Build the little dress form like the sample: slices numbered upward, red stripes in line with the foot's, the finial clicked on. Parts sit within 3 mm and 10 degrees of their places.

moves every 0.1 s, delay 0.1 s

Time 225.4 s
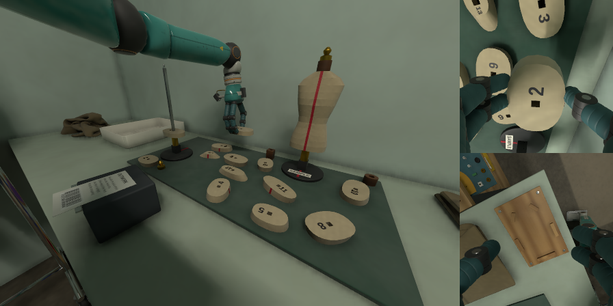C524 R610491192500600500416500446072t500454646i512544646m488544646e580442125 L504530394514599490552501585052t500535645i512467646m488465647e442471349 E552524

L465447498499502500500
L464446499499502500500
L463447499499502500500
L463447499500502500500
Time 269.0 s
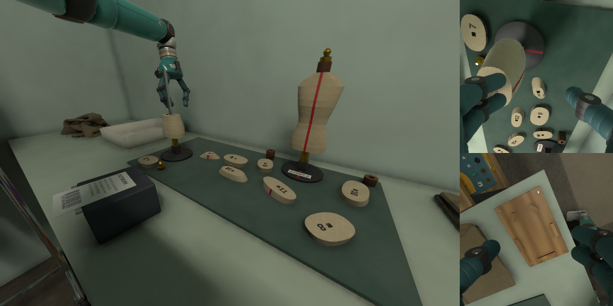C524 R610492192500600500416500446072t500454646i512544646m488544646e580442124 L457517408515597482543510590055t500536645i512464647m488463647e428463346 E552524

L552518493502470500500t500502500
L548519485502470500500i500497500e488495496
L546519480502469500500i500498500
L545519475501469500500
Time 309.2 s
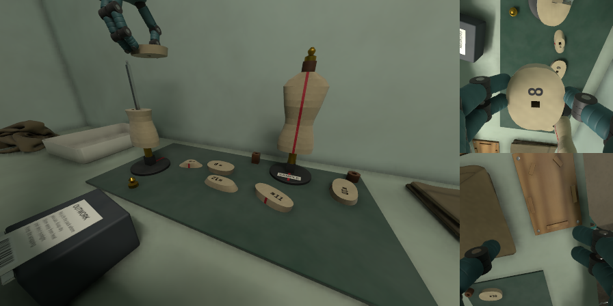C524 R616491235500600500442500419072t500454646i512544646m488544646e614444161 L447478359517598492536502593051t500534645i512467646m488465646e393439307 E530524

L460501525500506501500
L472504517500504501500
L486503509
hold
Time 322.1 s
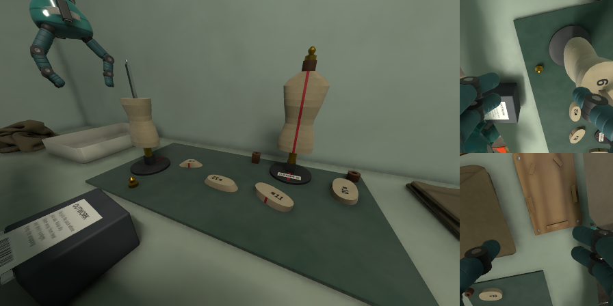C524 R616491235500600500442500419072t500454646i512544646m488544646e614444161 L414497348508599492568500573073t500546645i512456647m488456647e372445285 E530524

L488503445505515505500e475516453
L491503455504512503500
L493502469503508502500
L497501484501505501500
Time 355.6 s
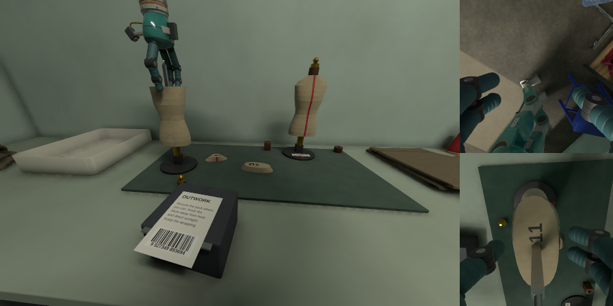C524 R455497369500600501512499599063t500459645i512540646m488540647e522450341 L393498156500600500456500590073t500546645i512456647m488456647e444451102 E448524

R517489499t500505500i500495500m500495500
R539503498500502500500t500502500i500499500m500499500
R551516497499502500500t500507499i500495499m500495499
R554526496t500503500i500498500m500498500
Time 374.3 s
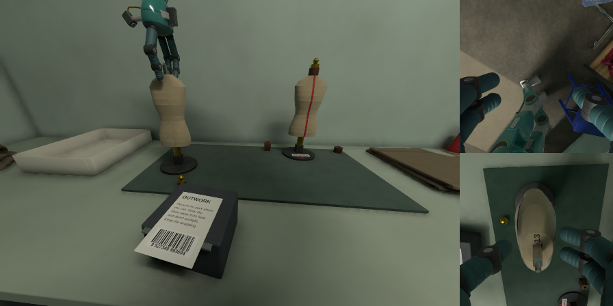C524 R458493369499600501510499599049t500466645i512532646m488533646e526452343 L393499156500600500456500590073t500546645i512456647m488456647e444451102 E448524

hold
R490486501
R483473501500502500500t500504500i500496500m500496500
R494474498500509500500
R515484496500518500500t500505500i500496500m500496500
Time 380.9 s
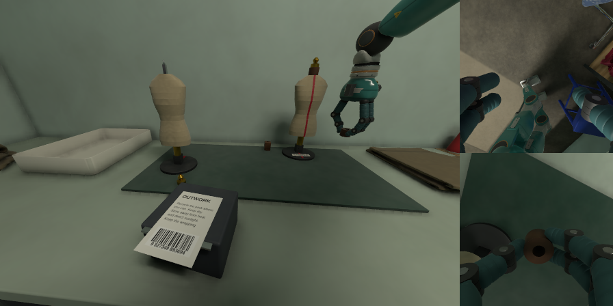C524 R587528368501600501535501407017t500483645i512516646m488517646e610434306 L393498156500600500456500590073t500546645i512456647m488456647e444451102 E448524

R450469475
R448469481
R446469486
R444470490
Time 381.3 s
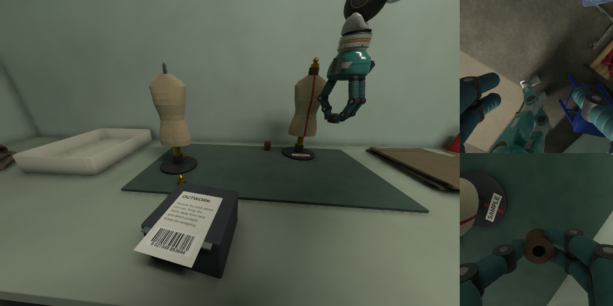C524 R566515359501600501536501407017t500483645i512516646m488517646e609431305 L393498156500600500456500590073t500546645i512456647m488456647e444451102 E448524

R444470493
R443470497e484515533
R443471501
R443472504
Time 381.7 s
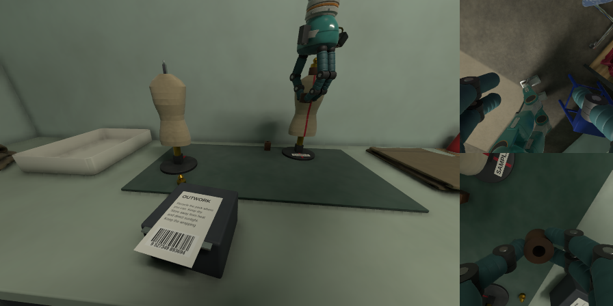C524 R541502356501600500536500407017t500483645i512516646m488517646e602436319 L393498156500600500456500590073t500546645i512456647m488456647e444451102 E448524

R443473505
R442473507
R442473509
R443473509501500500500e440518533
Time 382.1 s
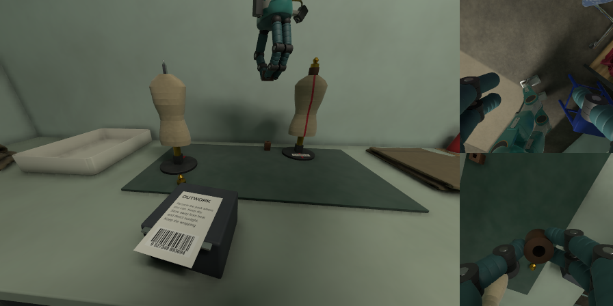C524 R517490359500600500536500407017t500483645i512516646m488517646e582448337 L393498156500600500456500590073t500546645i512456647m488456647e444451102 E448524

R442474509e437509524
R441474508e435496515
R441476508e438484505
R441479509e439475497
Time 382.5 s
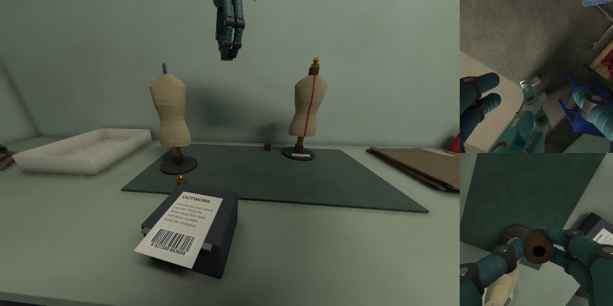C524 R492479363500600500536500407017t500483645i512516646m488517646e555447345 L393498156500600500456500590073t500546645i512456647m488456647e444451102 E448524

R440483510e439475491
R439492511501500500500e435485487
R446499510
R459503507
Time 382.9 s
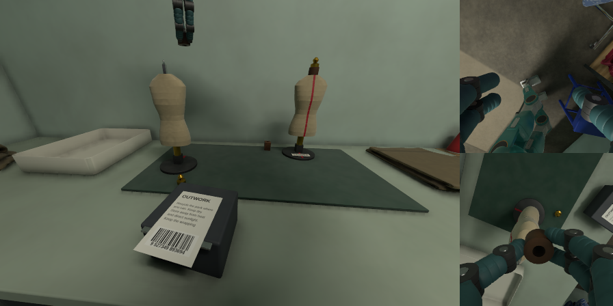C524 R467473368501600500536499407017t500483645i512516646m488517646e527439340 L393498156500600500456500590073t500546645i512456647m488456647e444451102 E448524

R476506504
R491503502
hold
hold
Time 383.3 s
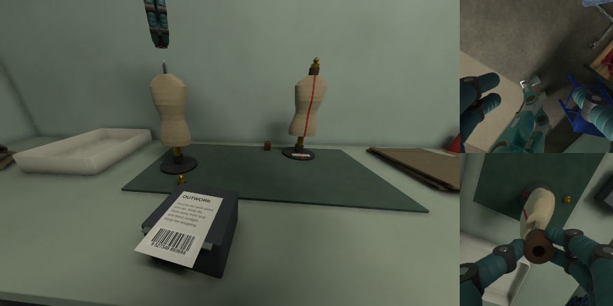C524 R458474369501600500536500407017t500483645i512516646m488517646e520440337 L393498156500600500456500590073t500546645i512456647m488456647e444451102 E448524

hold
R499502501
R500504501
R500506501
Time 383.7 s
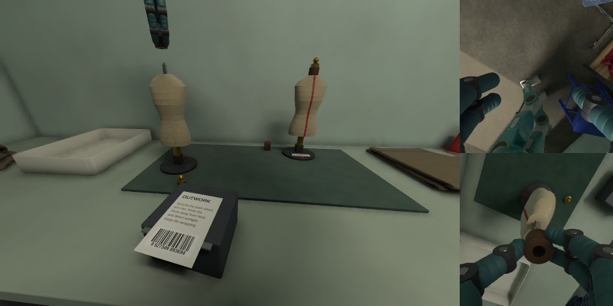C524 R458475369500600500536500407017t500483645i512516646m488517646e520441338 L393498156500600500456500590073t500546645i512456647m488456647e444451102 E448524

R500506501499500499500
R500506500
R500506500
R500506501
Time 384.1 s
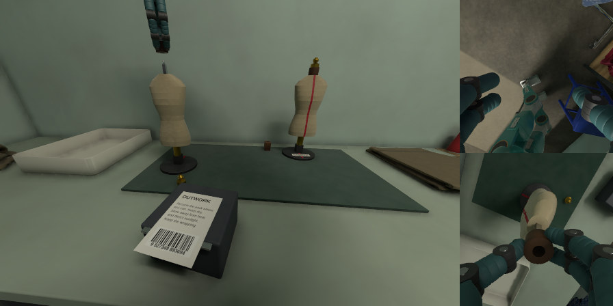C524 R458477370501600499536499407017t500483645i512516646m488517646e520441338 L393498156500600500456500590073t500546645i512456647m488456647e444451102 E448524

R500506501499500499500
R500506500
R499506500
R500505500
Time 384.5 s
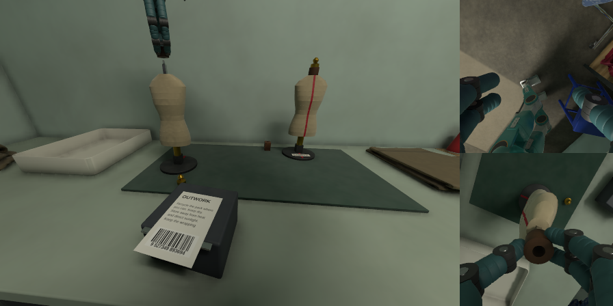C524 R458480370502600498536498407017t500483645i512516646m488517646e520443338 L393498156500600500456500590073t500546645i512456647m488456647e444451102 E448524

R500506500
R500506500
R500506500
R500505500
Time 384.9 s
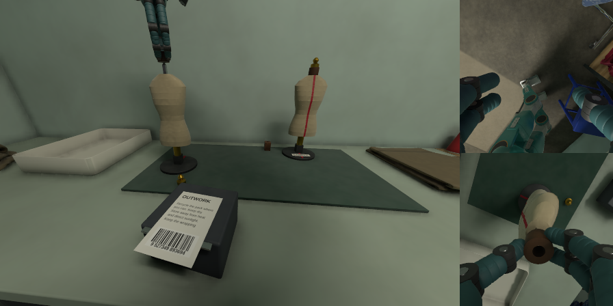C524 R458482370502600498536498407017t500483645i512516646m488517646e520444339 L393498156500600500456500590073t500546645i512456647m488456647e444451102 E448524

R500505500
R500505500m500483493
R500504500
hold
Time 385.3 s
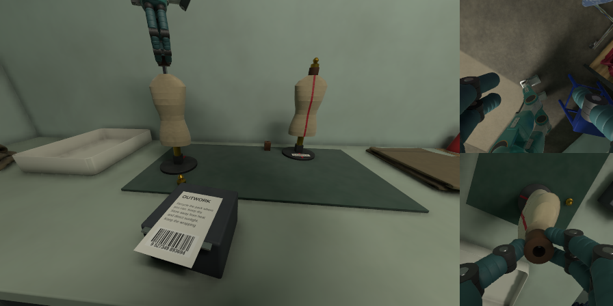C524 R458484370502600498536498407017t500483645i512516646m488517646e521445340 L393498156500600500456500590073t500546645i512456647m488456647e444451102 E448524

R500501500
hold
hold
R500503500
R500507500
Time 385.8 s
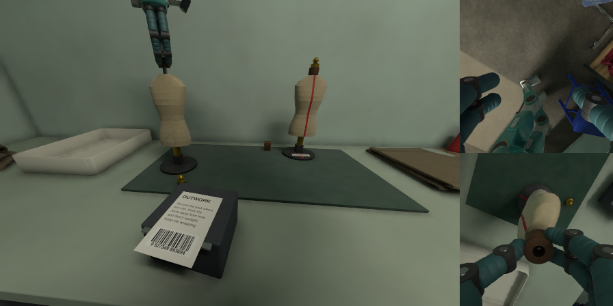C524 R458485370502600498536498407017t500483645i512516646m488517646e521445340 L393498156500600500456500590073t500546645i512456647m488456647e444451102 E448524

R501509500
R501509499499500499500t500518492i500486494m500485494
R500506499t500508497i500493498m500493498
Rt500499500i500501500m500501500
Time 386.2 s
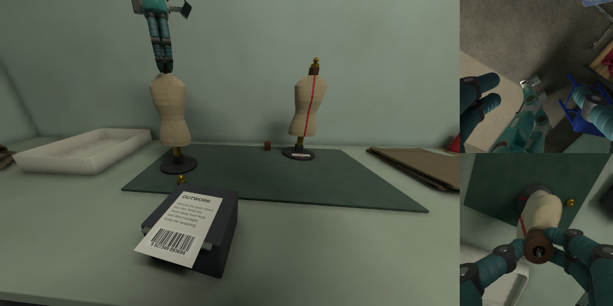C524 R458489370503600498535497407017t500483645i512516646m488517646e522447340 L393498156500600500456500590073t500546645i512456647m488456647e444451102 E448524

R500501500t500498500i500502500m500502500
Rt500498500i500503500m500503500
Rt500497500i500503500m500504500
Rt500491500i500511500m500510500
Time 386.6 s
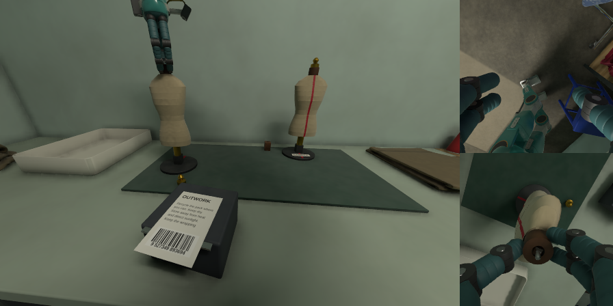C524 R458489369503600498536497407022t500480645i512518647m488519646e522447340 L393499156500600500456500590073t500546645i512456647m488456647e444451102 E448524

Rt500488500i500513500m500512500
Rt500491500i500510500m500508500
hold
Ri500501500
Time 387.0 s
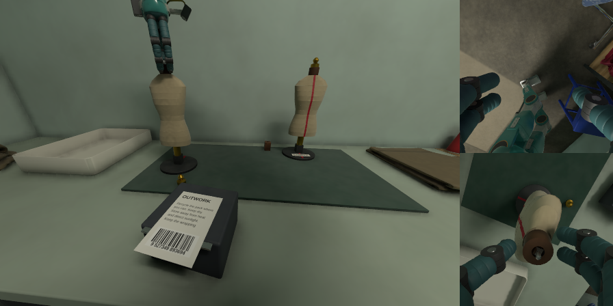C524 R458489370503600498535497407044t500469645i512530647m488530647e522447340 L393498156500600500456500590073t500546645i512456647m488456647e444451102 E448524

hold
hold
R499482499500499500500t500505500i500495500m500495500
R496469496500495500500
R488485488500485500500t500505500i500495500m500495500
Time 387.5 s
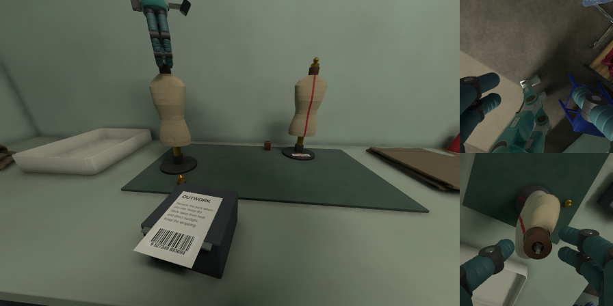C524 R457482369503600498538497408039t500471645i512528647m488527647e520444338 L393498156500600500456500590073t500546645i512456647m488456647e444451102 E448524

R482515481499475499500t500505499i500496499m500496499
R478532478498470499500t500501500i500499500m500499500
R477533477498470499500
R478534476498470499500
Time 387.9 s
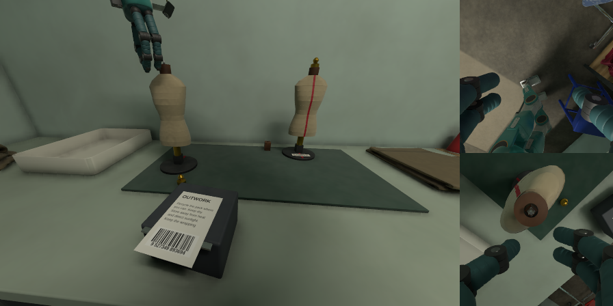C524 R449492360505600497572494431033t500474645i512525647m488525646e514449337 L393498156500600500456500590073t500546645i512456647m488456647e444451102 E448524

R479534476499470499500
R480534477499470499500
R482534479499470498500
R485534480499470498500
